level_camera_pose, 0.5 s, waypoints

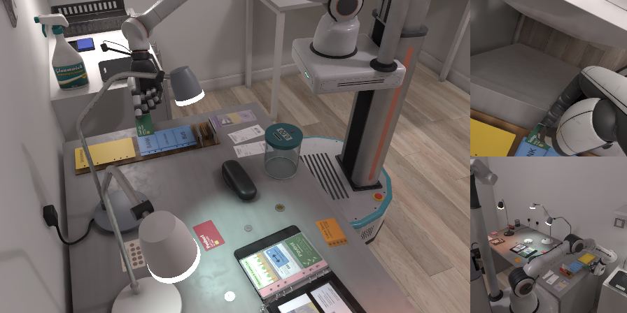R -330 763 1088, 11 41 -90, -3 91 41, 0, tips 22 60 176, 23 77 177, 10 63 90, -14 61 80, -31 59 72. Base. Camera 809, 0 66 75, 100 1 0
R417691522511541410497591541000t500500500i500500500m500500500r500500500l500500500 B500500500

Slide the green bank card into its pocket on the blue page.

R417691521514546412494589546000t500499500i500501500l501500500
